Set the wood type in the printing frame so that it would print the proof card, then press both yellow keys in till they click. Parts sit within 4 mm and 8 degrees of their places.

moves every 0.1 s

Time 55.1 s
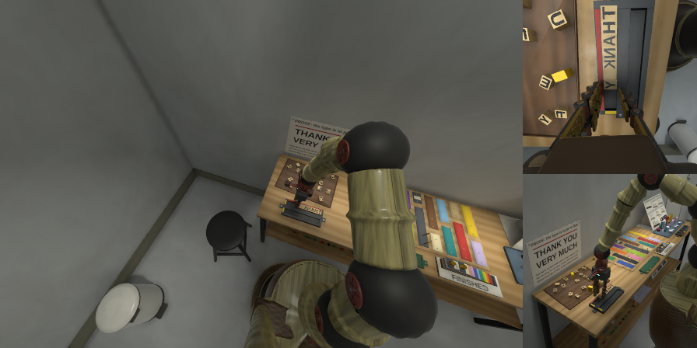C557 R553723348500600501471501404033e553561300

R514488513500482500500
R522494522500471500500
R528497529499462500500
R532498534500456499500
R534498535500453499500
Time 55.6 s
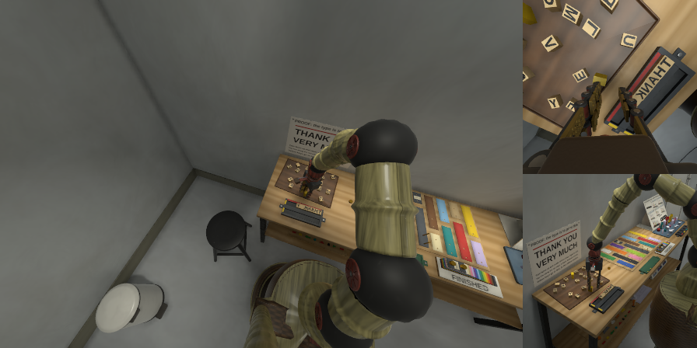C557 R564721361500600500526500403033e560564304

R534498535500452500500
R534498535501452500500
R534499535501452499500
R534499535501452499500
R534498535501452499500
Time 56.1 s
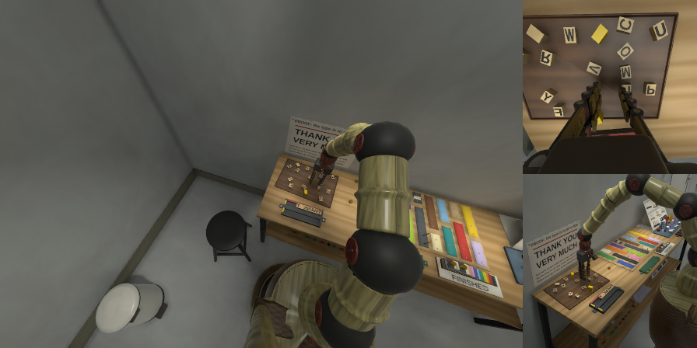C557 R584721382499600500595501469033e569572313

R533498533501454499500
R529498529501459499500
R522498523501468500500
R514498514501479500500
R508498507501489499500
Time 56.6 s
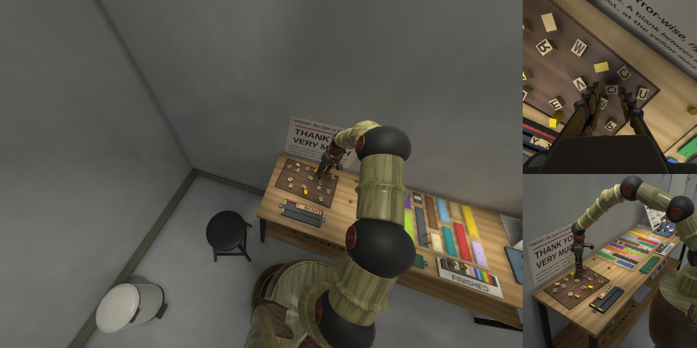C557 R595721394499600499597501526033e576581319

hold
hold
R500498499
hold
R501503499
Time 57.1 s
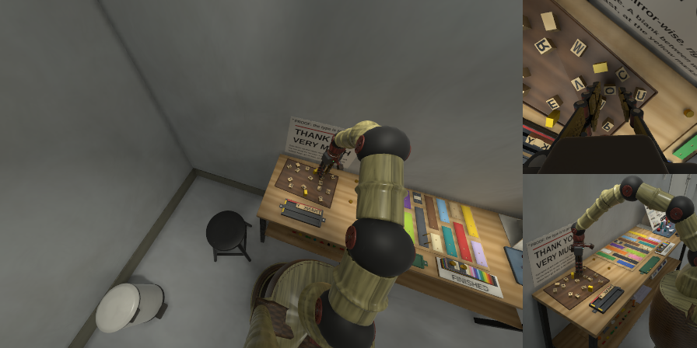C557 R596721395500600500596500529033e576581319

R501512499
R500518499
R500519499
R500513499500499500483
R501506498
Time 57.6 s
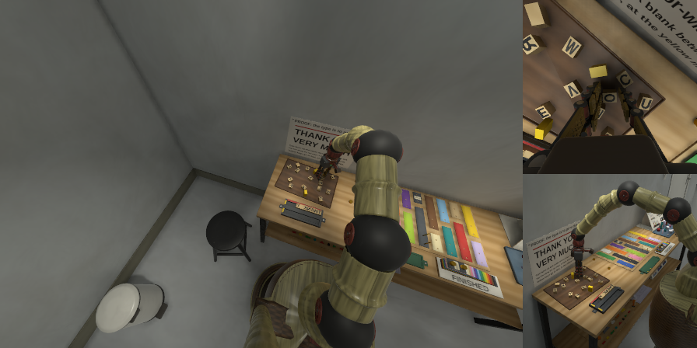C557 R596730395500600499595500530033e577587322

hold
hold
R500498499
hold
hold
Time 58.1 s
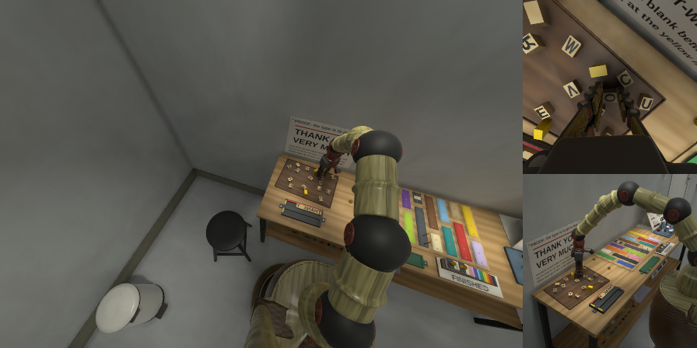C557 R596730395500600500595500530025e577587322

hold
hold
R500490499
R500481499
R501475499
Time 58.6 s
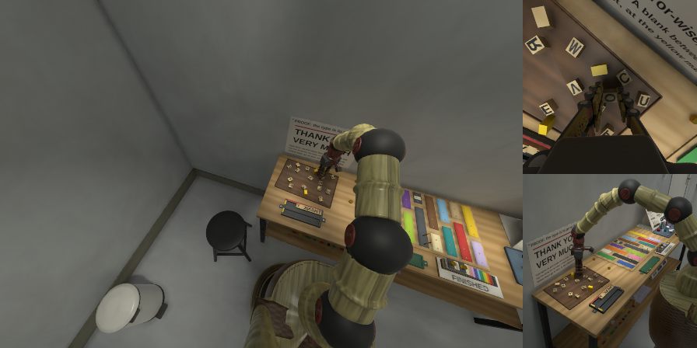C557 R596726395500600500595500530025e577585321

R500476497
R495482493500497501500
R488489488500493501500
R477494478500488500500
R468496469500483500500
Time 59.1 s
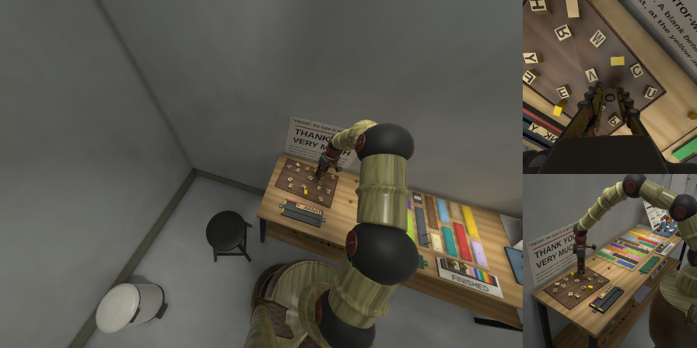C557 R590720390499600500592501540025e573577316

R460497462499479500500
R456497459499477500500
R455498458499476500500
R456499457500476500500
R456499457499476501500
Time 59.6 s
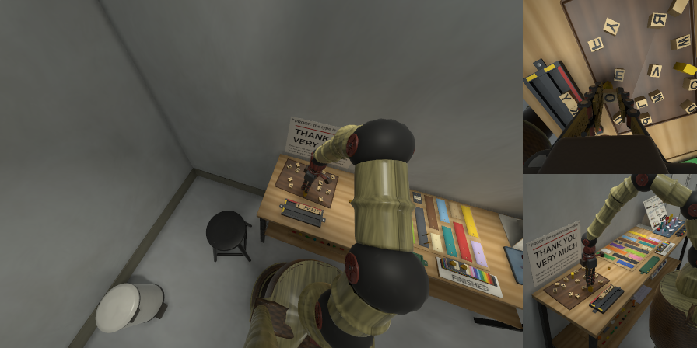C557 R565719367501600500564499577025e561565306

R457498458499477501500
R460498462499479501500
R466499467499481501500
R476505477499487501500
R486510486500492501500
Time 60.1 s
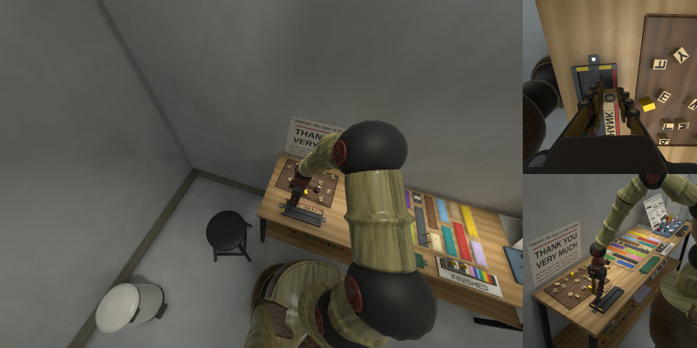C557 R548720351501600500536500593025e551560299

R495508493
hold
R501497499500500500500
hold
R500498499
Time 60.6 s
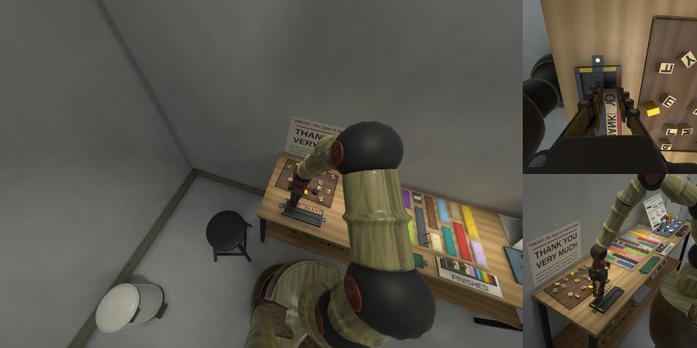C557 R547722349500600500533500594025e550561299

hold
hold
R501506499
R501513500
R500513500
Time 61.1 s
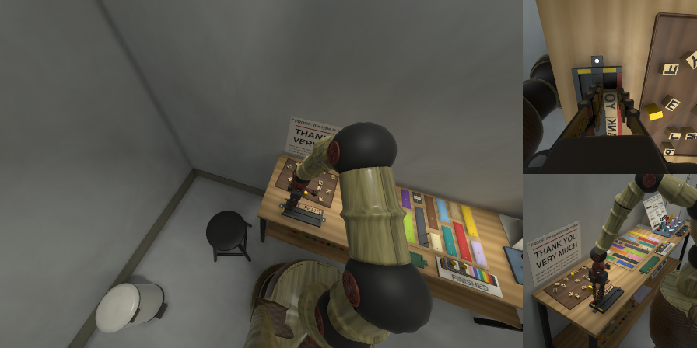C557 R547726350500600499533501594025e550563302

R500508500
R500506498
R501506498
hold
R501500499
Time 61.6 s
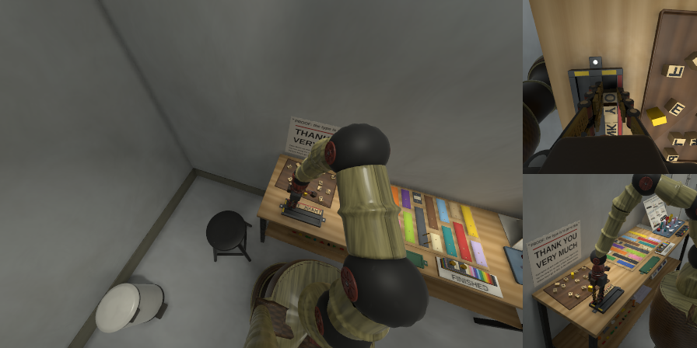C557 R547729350500600500533500594025e549566304

hold
hold
R501499499500500500510
R501499499500500500508
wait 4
R500499499
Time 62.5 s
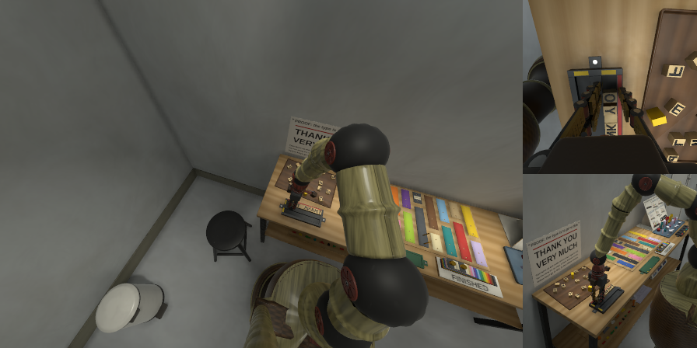C557 R547730350500600499533500594033e549566304

hold
R500493498
R500483498
R505478500500499500500
R514481502500497500500
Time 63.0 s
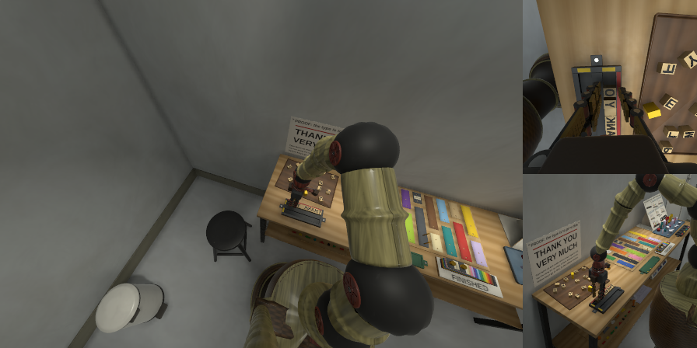C557 R548723350500600500532500595033e550562301

R528488504500494500500
R543493507500491500500
R555497508500489500500
R563498509500487500500
R564498509500487500500
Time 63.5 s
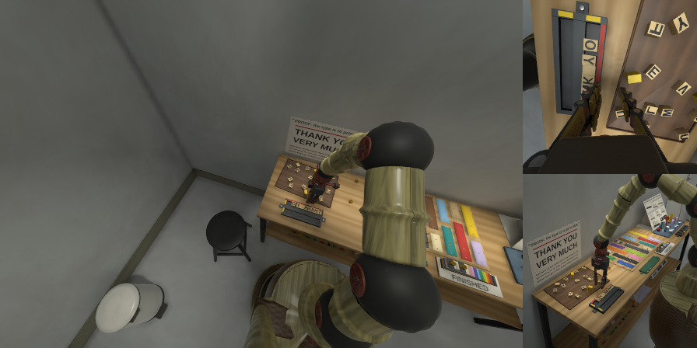C557 R574721354499600499513501599033e563562301

R558498509500488499500
R545499507500490499500
R530499503500493499500
R516498502
R506498500
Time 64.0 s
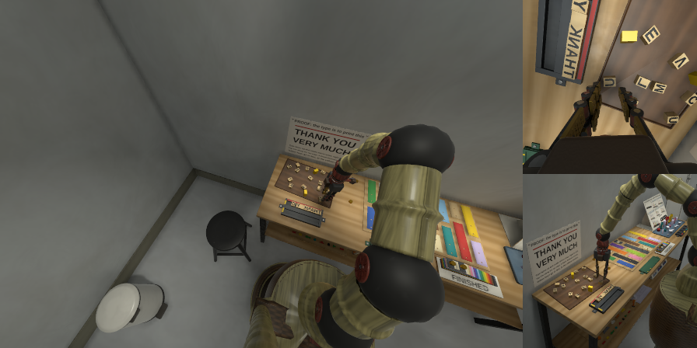C557 R591721357499600499500501600033e574565302

hold
R500499499
hold
hold
R500507499
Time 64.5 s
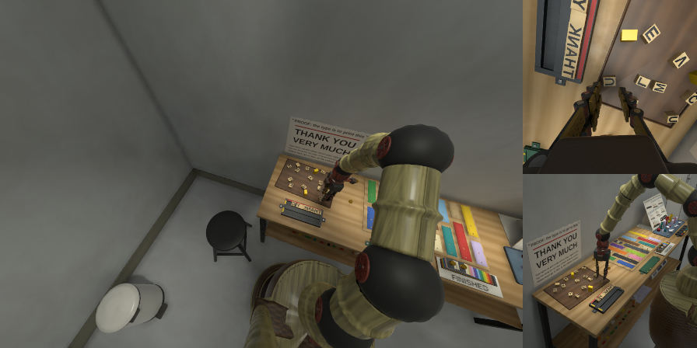C557 R592721357500600499500501600033e575565302

R500516499
R500520499500499499500
R500516500501499499483
R500510499501500500500
R500503498
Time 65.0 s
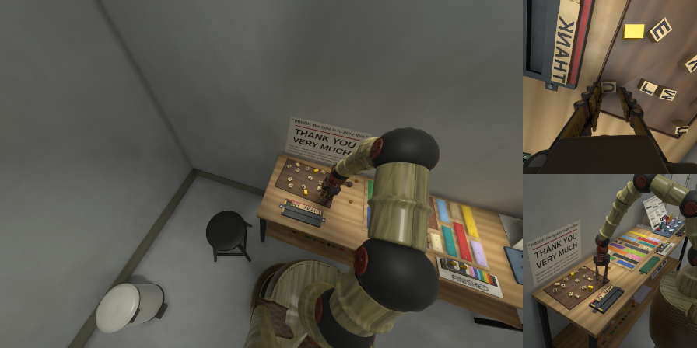C557 R592730357500600500500500600033e576571306

hold
hold
hold
hold
hold
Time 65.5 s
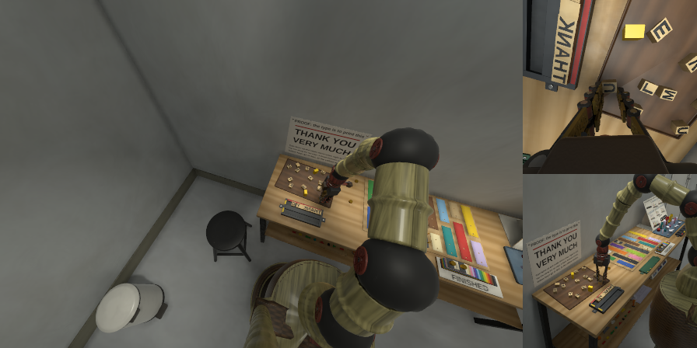C557 R592730357500600500500500600025e576571306

hold
R501487499
R500475499500501500500
R497471498500506500500
R493476497500514500500
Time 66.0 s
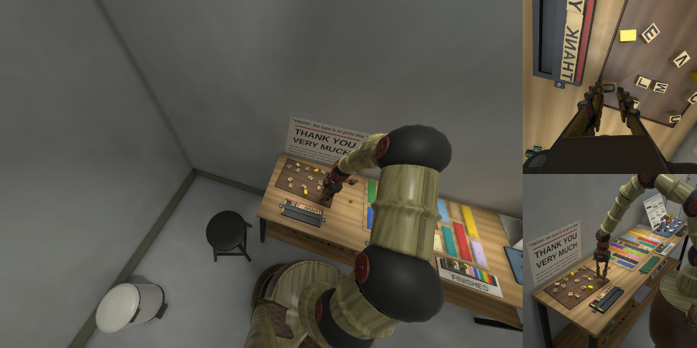C557 R591723357500600500504500600025e574565302

R487485498500526500500
R481493498499536501500
R477498497500543501500
R475499497500548501500
R474499495500551501500
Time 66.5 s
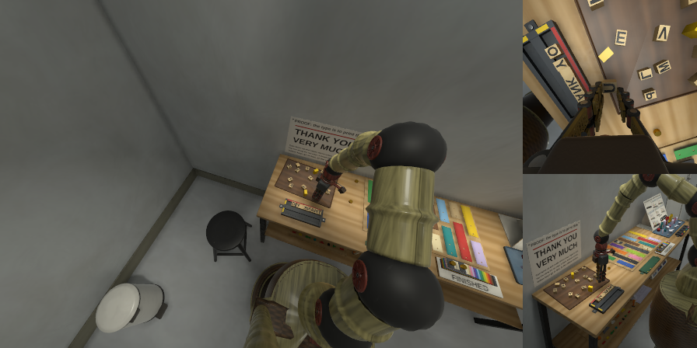C557 R579719356500600500573500568025e568562300

R474498495500551501500
R475498496501551501500
R475498496500551501500
R474498496500551501500
R474498497500551501500
